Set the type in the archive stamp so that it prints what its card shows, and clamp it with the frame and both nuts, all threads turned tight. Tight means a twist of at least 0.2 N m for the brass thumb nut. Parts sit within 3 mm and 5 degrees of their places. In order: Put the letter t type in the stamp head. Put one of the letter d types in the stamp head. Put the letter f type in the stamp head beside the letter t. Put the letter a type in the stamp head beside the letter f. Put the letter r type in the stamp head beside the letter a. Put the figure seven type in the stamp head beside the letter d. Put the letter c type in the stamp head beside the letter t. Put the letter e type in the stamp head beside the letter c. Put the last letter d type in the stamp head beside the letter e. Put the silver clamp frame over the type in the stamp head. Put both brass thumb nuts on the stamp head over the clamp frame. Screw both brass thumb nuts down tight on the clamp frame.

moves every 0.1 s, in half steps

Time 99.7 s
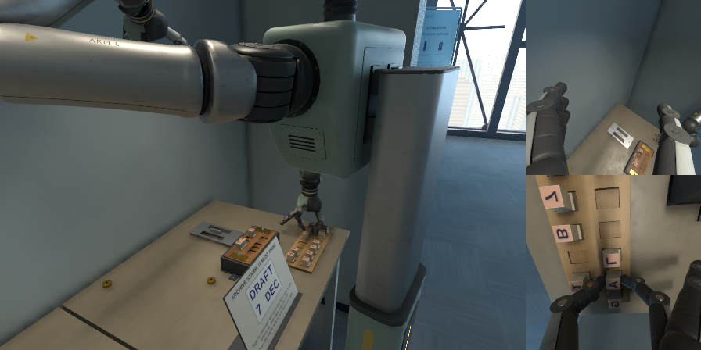C522 R539649494500600500411500545018t500481645i523602629m500517647r477602629e578536545 L432489457485543589599500517126t500576645i523426647m500426647r477426647e422495332

R501498498t500506498i500497502m500489496r500497502
R503486500t500510496i500494505m500484493r500494505
R500466500500498500500i500494505r500494505
R495440496500490500500t500510496i500494505m500485494r500494505e492470511
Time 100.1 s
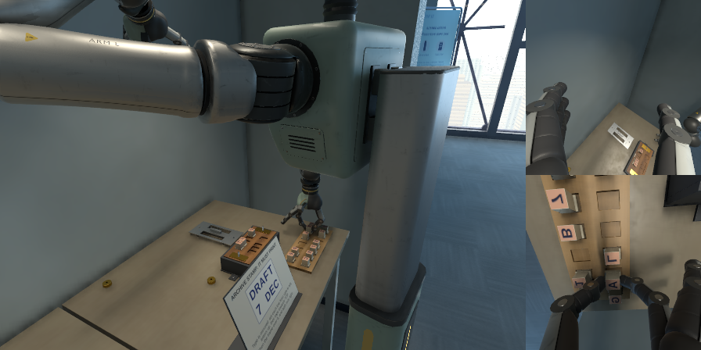C522 R540646494500600500410500544015t500482644i523598633m500515646r477597634e579535546 L432489457485543589599500517126t500576645i523426647m500426647r477426647e422495332

R486424492500476500500i500494505r500494505e475462513
R469430484500448500500i500493505r500493505
R451448475500424500500t500510497i500493504
R442464474500412500500
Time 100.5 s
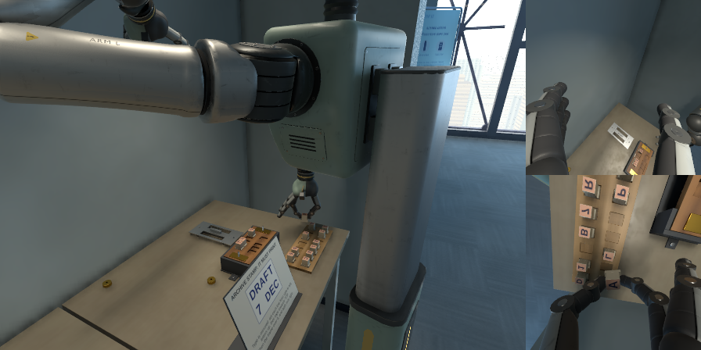C522 R533632491499600500401499510015t500482644i523589640m500515646r477590639e570529548 L432489457485543589599500517126t500576645i523426647m500426647r477426647e422495332

R441472472500410500500i500495503r500497502e403488492
R443480472501412498500i500493504r500496502e401486488
R445484471500410500500e409486481
R446486472498410499500e423490479
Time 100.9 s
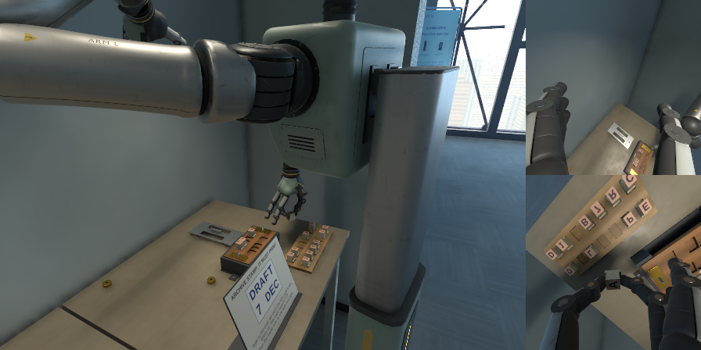C522 R520627485500600500416500446015t500483644i523582643m500515646r477585642e549526545 L432489457485543589599500517126t500576645i523426647m500426647r477426647e422495332

R445488473500410500500i500498501r500496502e429490478
R445492473500412500500e433492476
R443494472499412502500i500498500r500496502e435488473
R443496472499412502500e438484473
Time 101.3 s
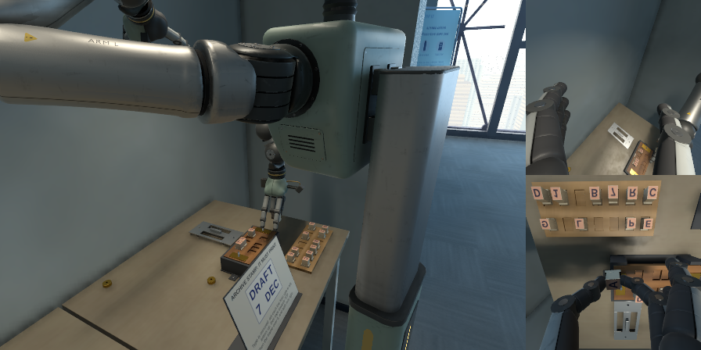C522 R507625479500600500468500405015t500483644i523580644m500515646r477582644e534524540 L432489457485543589599500517126t500576645i523426647m500426647r477426647e422495332

R445496473500410500500i500498501r500497501
R445498473500410500500
R445500471499410502500r500497501
R448502473499412502500
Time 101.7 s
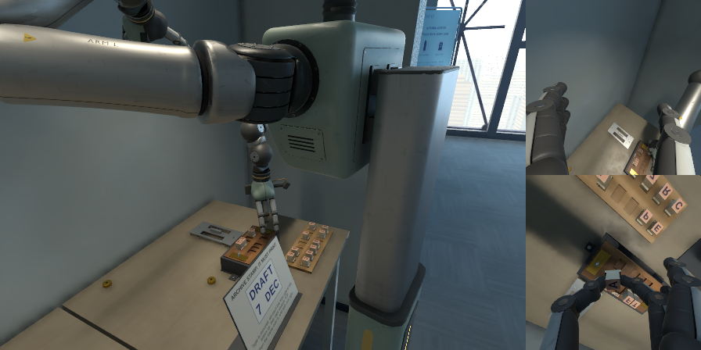C522 R495625473500600500535500406015t500483644i523578645m500515646r477578645e521521532 L432489457485543589599500517126t500576645i523426647m500426647r477426647e422495332

R447504475499412502500e451484463
R450506477499420502500e453482462
R459508479499432502500
R472510487500452500500
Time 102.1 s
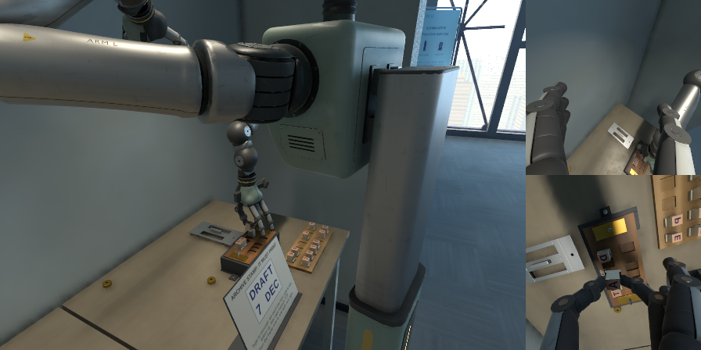C522 R485627468500600500578500437015t500483644i523578645m500515646r477578645e512518525 L432489456485543589599500517126t500576645i523426647m500426647r477426647e422495332

R485510494500470500500
R495508496499486502500
R501506498499494502500
R503504500
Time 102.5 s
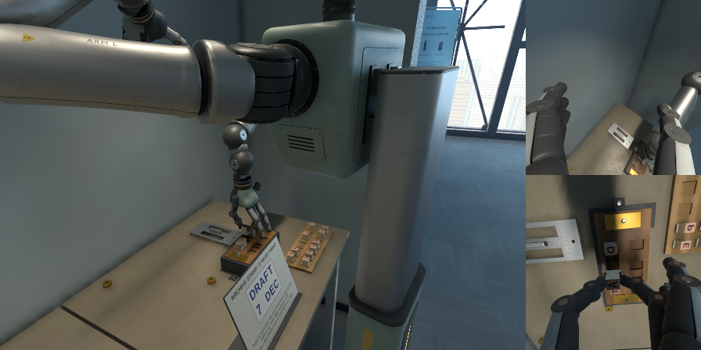C522 R481629466500600500589500454015t500483644i523578645m500515646r477578645e510519523 L432489457485543589599500517126t500576645i523426647m500426647r477426647e422495332

hold
hold
hold
hold
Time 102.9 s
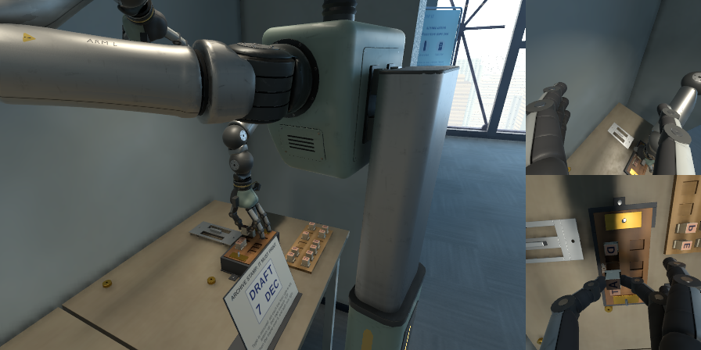C522 R481629466500600499589500454015t500483644i523578645m500515646r477578645e510519523 L432489456485543589599500517126t500576645i523426647m500426647r477426647e422495332

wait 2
R503498502
hold
R504498501
R504498501
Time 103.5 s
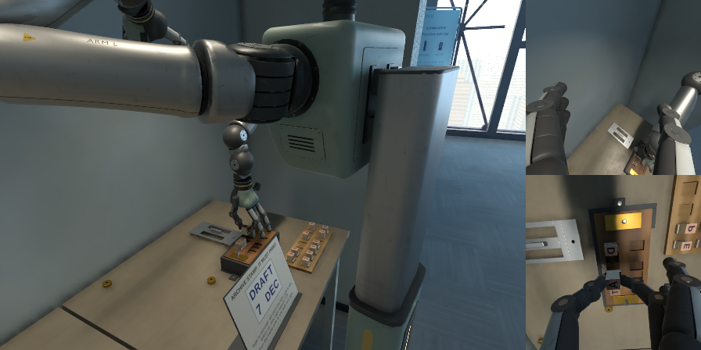C522 R481629467500600499589500454015t500483644i523578645m500515646r477578645e510519523 L432489457485543589599500517126t500576645i523426647m500426647r477426647e422495332

hold
hold
R503508500502500501500
R503516500
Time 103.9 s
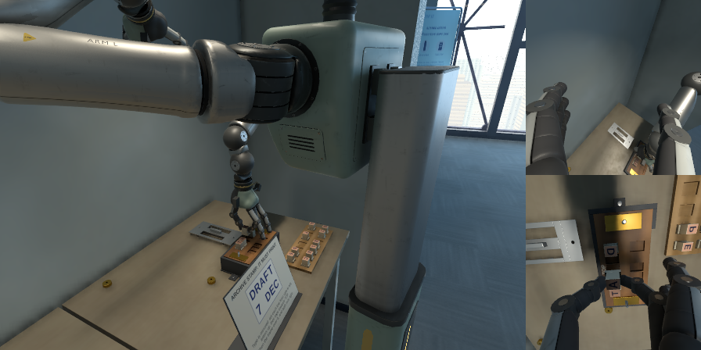C522 R481630467500600500589500454015t500483644i523578645m500515646r477578645e510520523 L432489457485543589599500517126t500576645i523426647m500426647r477426647e422495332

R503522500500502503500
R503522500
R503520500
R500514500
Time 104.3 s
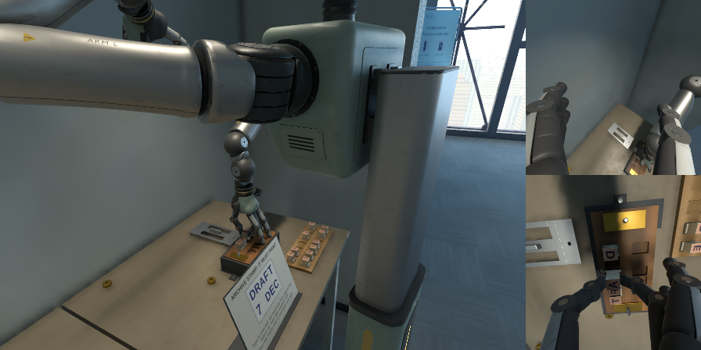C522 R481635467499600500588501453015t500483644i523578645m500515646r477578645e510523522 L432489457485543589599500517126t500576645i523426647m500426647r477426647e422495332

R501510498
R504506498
R503506500
R501506498
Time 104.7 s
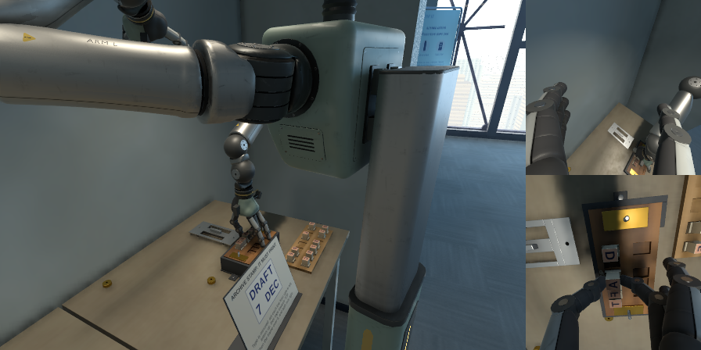C522 R481637466498600500588501453015t500483644i523578645m500515646r477578645e510524521 L432489456485543589599500517126t500576645i523426647m500426647r477426647e422495332

R501506498
R503506500
R503506502
L504498501
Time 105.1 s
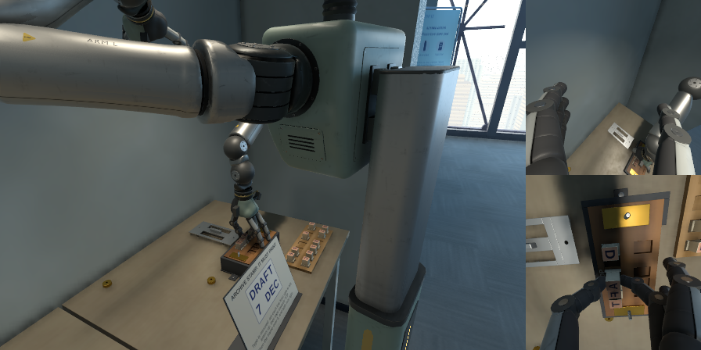C522 R481637466498600500588502453015t500483644i523578645m500515646r477578645e510525521 L432489456485543589599500517126t500576645i523426647m500426647r477426647e422495332

hold
hold
R505496504
R505490504
R503486502
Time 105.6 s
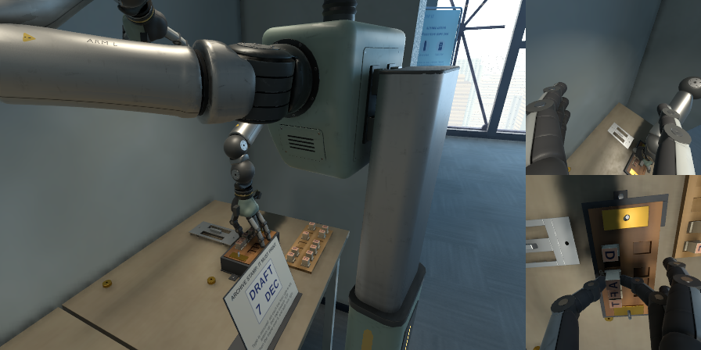C522 R481637466498600500588501453015t500482644i523578645m500515646r477578645e510525521 L432489456485543589599500517126t500576645i523426647m500426647r477426647e422495332

R503484500
R503488500
hold
hold
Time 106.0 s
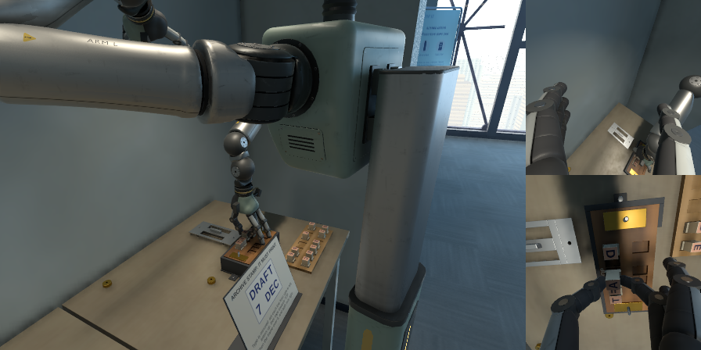C522 R481635466498600500588501453015t500482644i523578645m500515646r477578645e510523522 L432489457485543589599500517126t500576645i523426647m500426647r477426647e422495332

hold
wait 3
R503500500496500502500
R503500500491500506500
R503502502490500507500
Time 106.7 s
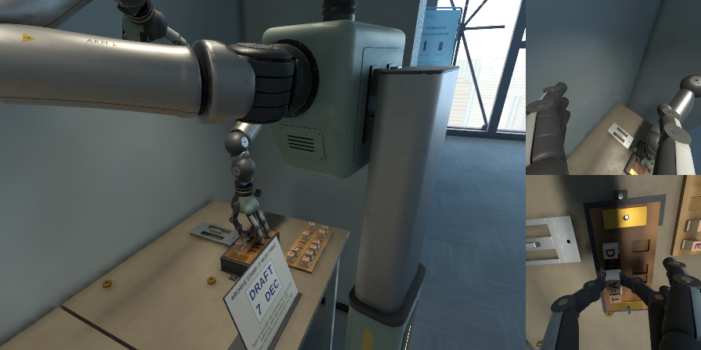C522 R481635466497600498588501453015t500482644i523578645m500515646r477578645e512524524 L432489456485543589599500517126t500576645i523426647m500426647r477426647e422495332

R503502502491500508500
R504504501
R503504500
R500506500
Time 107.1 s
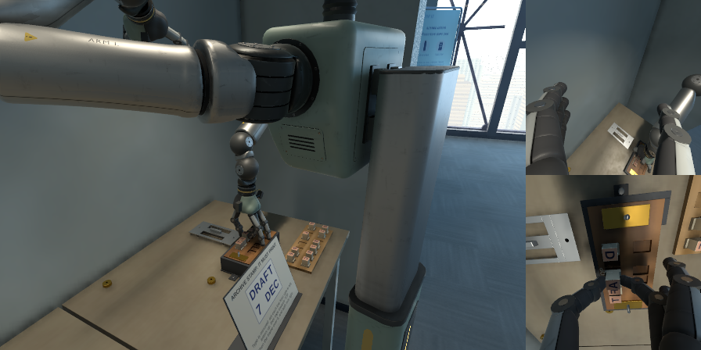C522 R481636466493600493588503453015t500482644i523578645m500515646r477578645e515525527 L432489457485543589599500517126t500576645i523426647m500426647r477426647e422495332

R501506498
R503506500
R503506500
R503506500t500511496m500486495
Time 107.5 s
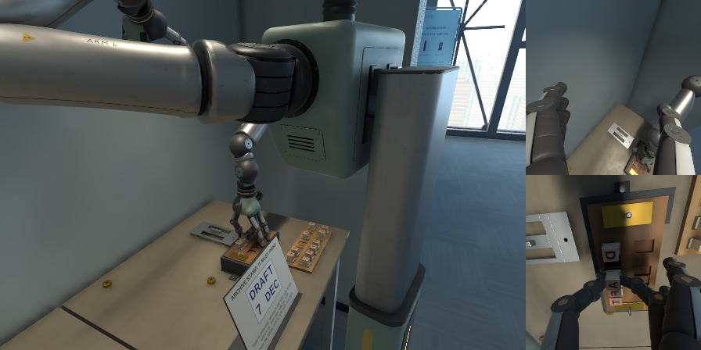C522 R481637466493600493588503453015t500482644i523578645m500515646r477578645e515526526 L432489456485543589599500517126t500576645i523426647m500426647r477426647e422495332

R503508500
R503508500498500499500
hold
hold
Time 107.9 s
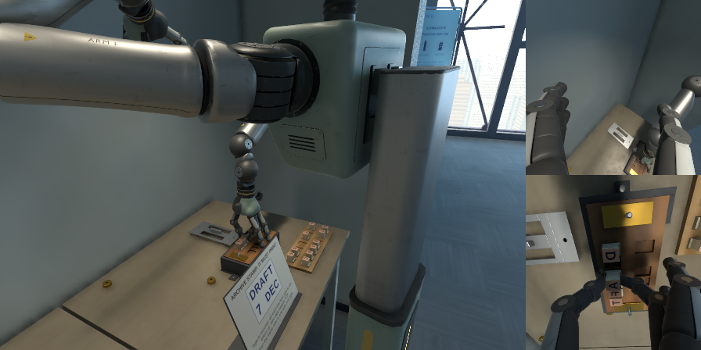C522 R481637466494600493588502453014t500483644i523578645m500515646r477578645e515526526 L432489456485543589599500517126t500576645i523426647m500426647r477426647e422495332

R503498500
R503490500
R503486500
R503484500
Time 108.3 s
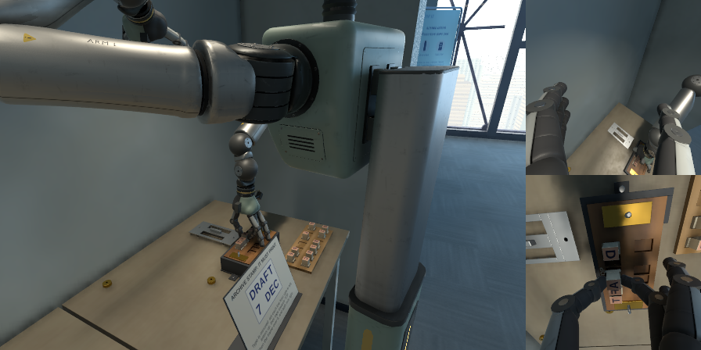C522 R481636466494600493588502453015t500483644i523578645m500516647r477578645e515525527 L431489457485543589599500517126t500576645i523426647m500426647r477426647e422495332

R503488500
R503492500
hold
hold
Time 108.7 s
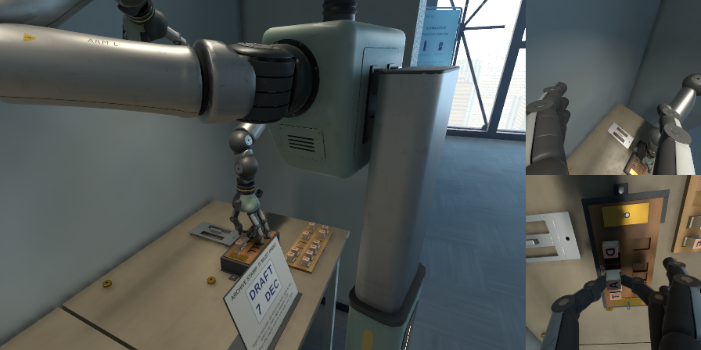C522 R481634466494600493588502453015t500483644i523578645m500516647r477578645e515524527 L432489456485543589599500517126t500576645i523426647m500426647r477426647e422495332

hold
hold
hold
R503502502498496496500
R503504502497494490500
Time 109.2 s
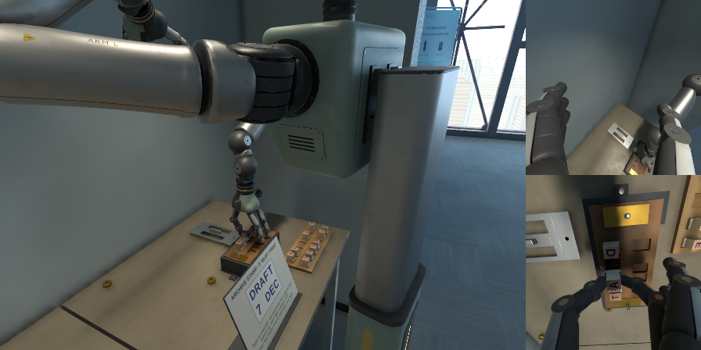C522 R481635466496600492589500455015t500483644i523578645m500516647r477578645e515524527 L432489456485543589599500517126t500576645i523426647m500426647r477426647e422495332

R503506502
R502506501500498497500
R503506500
R503506500
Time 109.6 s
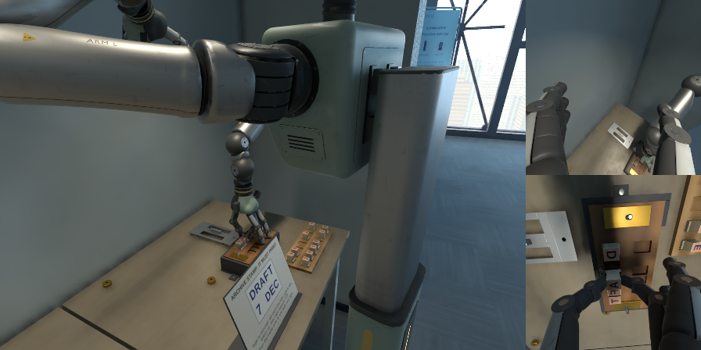C522 R481636466499600491590497456015t500483644i523578645m500516647r477578645e514525526 L432489456485543589599500517126t500576645i523426647m500426647r477426647e422495332

R501506498
R501504498
R501506498e495498496
R503508500
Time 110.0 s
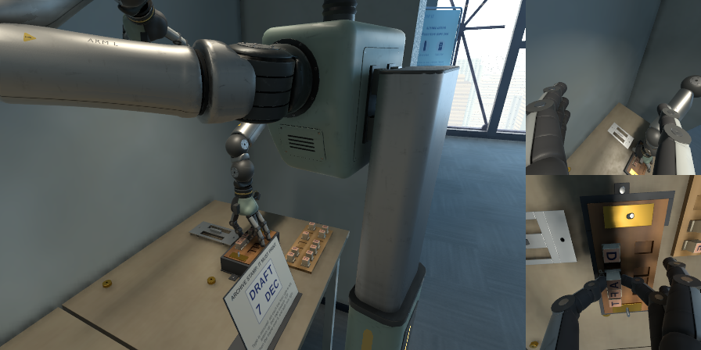C522 R481638466499600491590497456015t500483644i523578645m500516647r477578645e514525525 L432489457485543589599500517126t500576645i523426647m500426647r477426647e422495332

hold
hold
hold
R503500500t500505498m500492497
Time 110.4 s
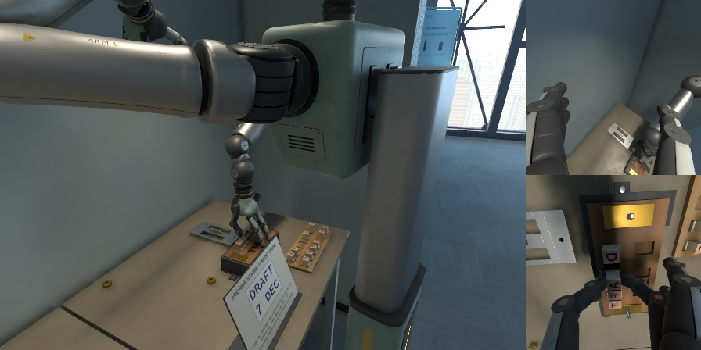C522 R481638466499600491590497456015t500483644i523578645m500516647r477578645e514525525 L432489456485543589599500517126t500576645i523426647m500426647r477426647e422495332

Rt500501500m500499500
Rt500499500m500501500
hold
Rt500499500m500501500
Rt500499500
R503498500t500495500i500502499m500505500r500502499
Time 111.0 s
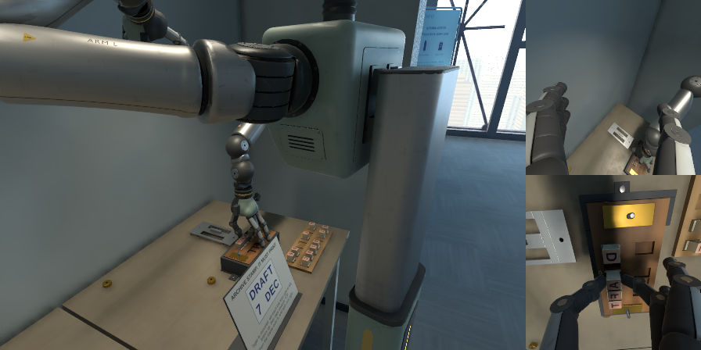C522 R481638466499600491590497456020t500481645i523578645m500518647r477578645e514526525 L432489456485543589599500517126t500576645i523426647m500426647r477426647e422495332

R503494500t500489500i500513493m500508500r500512494
R503478500i500518489m500508499r500514492
R507462500t500494500i500517489r500514492
R534458495502500501500i500512491m500503500r500513491
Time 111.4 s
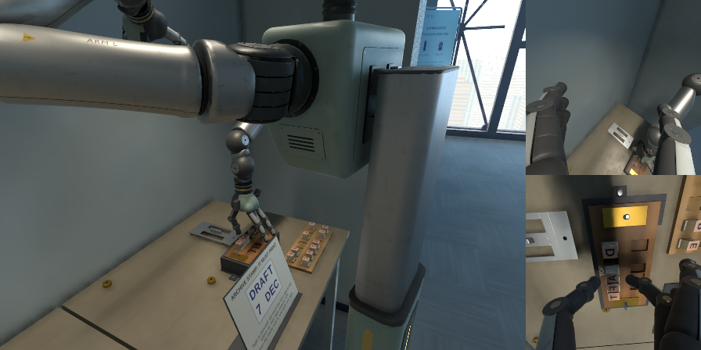C522 R482633466499600491590497456037t500472645i523596635m500526646r477593637e514523526 L432489456485543589599500517126t500576645i523426647m500426647r477426647e422495332

R566462490503500500500i500508494r500511492
R589476485504502501500i500505496r500507494
R599490485506502499500
R603500483i500501499r500501499e510514503
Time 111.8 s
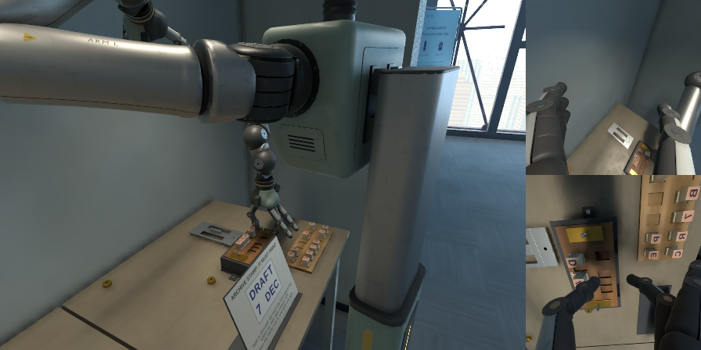C522 R501629463499600495589499455038t500471645i523602629m500527647r477599632e518522529 L432489456485543589599500517126t500576645i523426647m500426647r477426647e422495332

R602506482504500498500r500504496e502518497
R602512482506502499500r500504496
R600518483506502499500
R598526484504500498500i500502498r500502498e517564488
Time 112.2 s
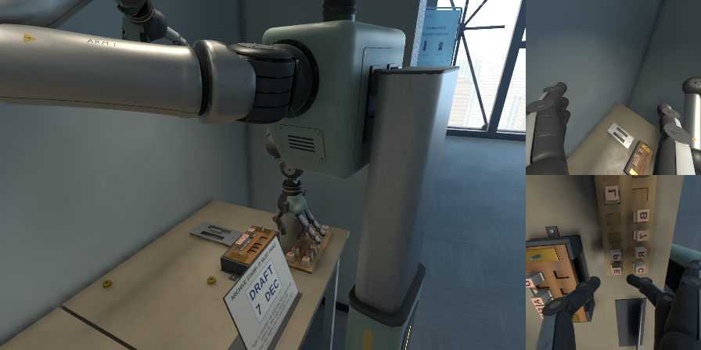C522 R522632459499600498589500454038t500471645i523601631m500527647r477600632e518529528 L432489456485543589599500517126t500576645i523426647m500426647r477426647e422495332

R588534484504500498500e529578492
R568542489
R546546492e540558497
R521534496e539542502
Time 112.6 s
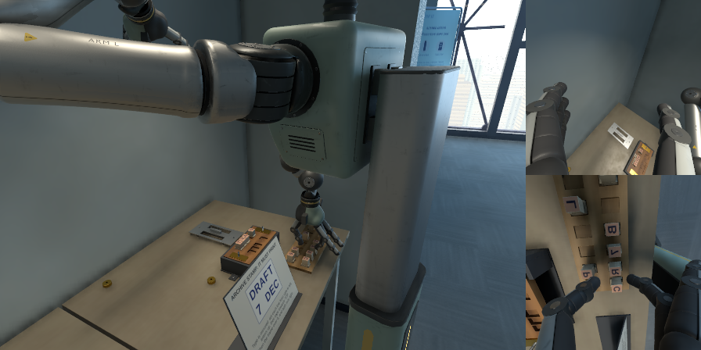C522 R535642457500600500589500454038t500471645i523601631m500527647r477599632e525543526 L432489457485543589599500517126t500576645i523426647m500426647r477426647e422495332

R507522498e532528504
Re516510505
R502502501
hold
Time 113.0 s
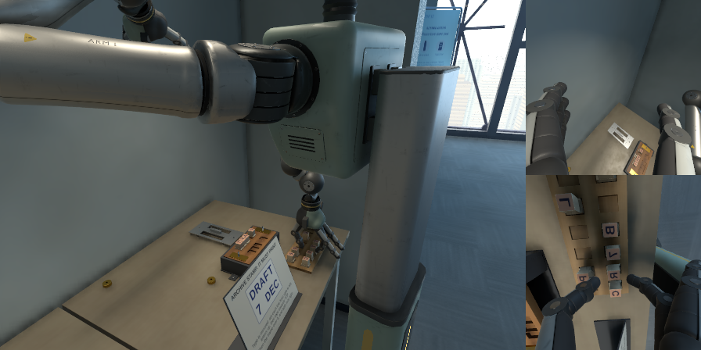C522 R535644457500600500589500454038t500471645i523601631m500527647r477599632e529547527 L432489457485543589599500517126t500576645i523426647m500426647r477426647e422495332

hold
hold
R503514502502502501500t500503500i500502498m500496500e522516504
R504528505t500506500m500493500e544530508
R505526504t500510500m500490500e540524507
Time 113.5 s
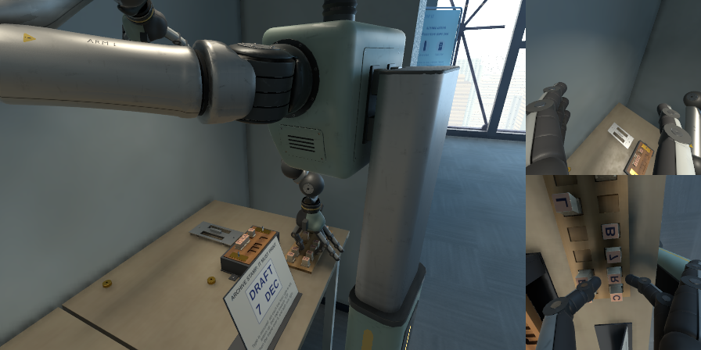C522 R535647457500600500589500454033t500474645i523600631m500524647r477599632e534551528 L432489456485543589599500517126t500576645i523426647m500426647r477426647e422495332

R504518501t500506500m500498499e520512503
R501510498t500504499i500501499m500493498e508502503
Rt500501500i500502498m500498500
Rt500503501m500497501
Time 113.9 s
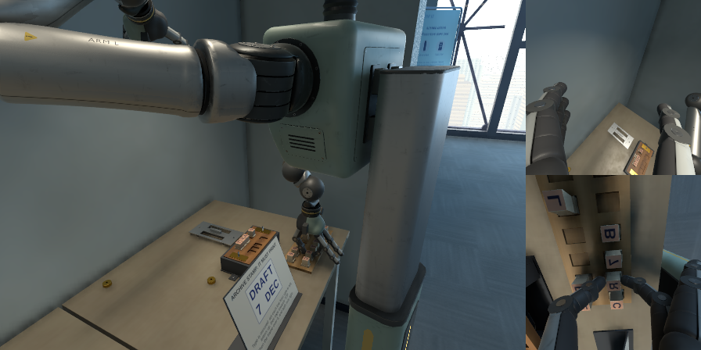C522 R535649458500600500589500454020t500480644i523600632m500517646r477599632e536552528 L432489457485543589599500517126t500576645i523426647m500426647r477426647e422495332

Rt500504501i500503497m500497501
R503488500t500501500m500499500
R502470501t500503498i500502498m500493497r500502498
R497446500t500507497i500499501m500487495r500499501e464470501
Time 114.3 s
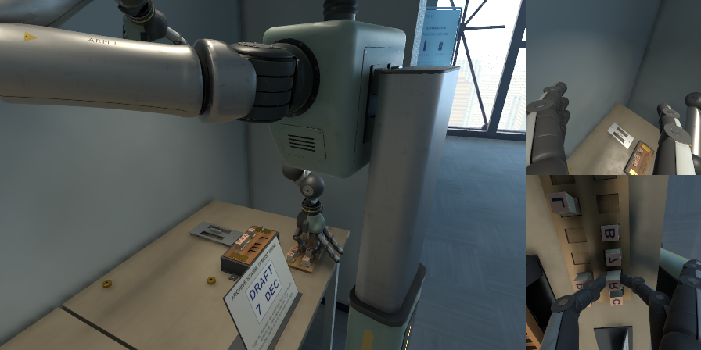C522 R535648458500600500589500453018t500481645i523599632m500517647r477599632e535551528 L432489457485543589599500517126t500576645i523426647m500426647r477426647e422495332

R490428503t500510496i500496503m500484493r500496503e447452500
R467426510i500494505m500486494r500494504e444434505
R441434518t500510496i500494505m500485494r500494504e451422508
R420450522i500493505r500493504e466426512
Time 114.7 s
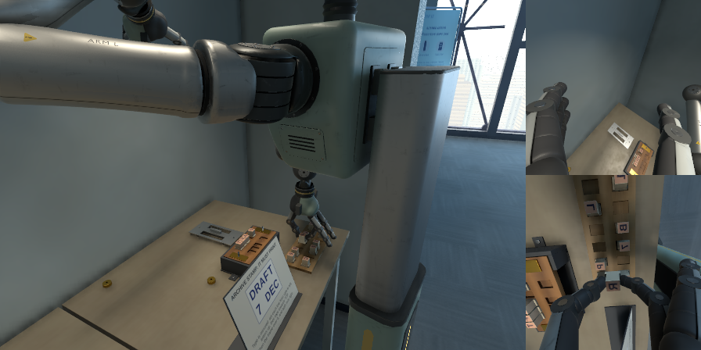C522 R527631459499600500589501453015t500482644i523594637m500515646r477592637e524538529 L432489456485543589599500517126t500576645i523426647m500426647r477426647e422495332

R412464524i500496503r500493504
R408476526i500498501r500493504e481438508
R407484527r500493504e478436503
R402492526r500493504e480452497
